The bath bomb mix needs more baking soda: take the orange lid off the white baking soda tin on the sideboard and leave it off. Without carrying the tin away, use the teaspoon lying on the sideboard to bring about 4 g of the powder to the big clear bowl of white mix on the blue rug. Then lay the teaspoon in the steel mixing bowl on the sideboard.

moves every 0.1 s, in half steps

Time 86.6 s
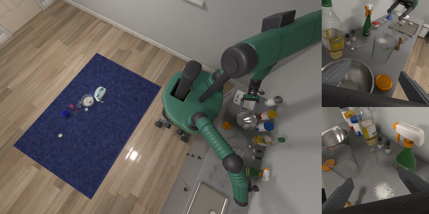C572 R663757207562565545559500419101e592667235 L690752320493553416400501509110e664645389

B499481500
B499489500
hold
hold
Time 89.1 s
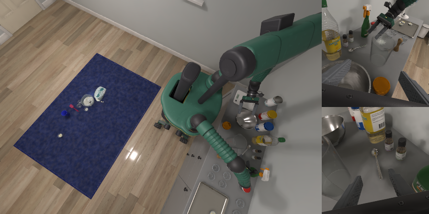C572 R690786227556564553570498428060e609689229 L688752317493553415400501509110e661645385

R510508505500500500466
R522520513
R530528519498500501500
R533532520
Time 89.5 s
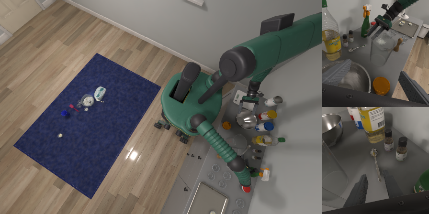C572 R694790229556564553570498428029e612693230 L688752317493553415400501509110e661645385

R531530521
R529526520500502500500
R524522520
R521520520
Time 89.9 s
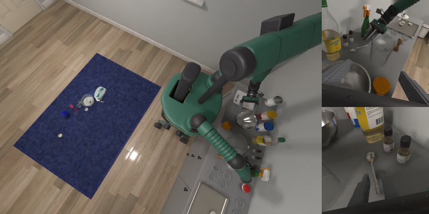C572 R701797233556564553569499428026e616700232 L688752317493553415400501509110e661645385

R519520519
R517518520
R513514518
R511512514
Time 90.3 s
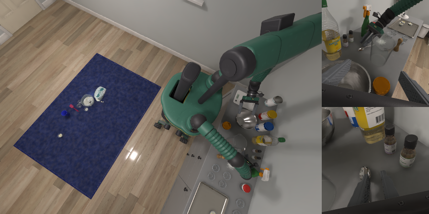C572 R705800237556564552569498428026e618703234 L688752317493553415400501509110e661645385

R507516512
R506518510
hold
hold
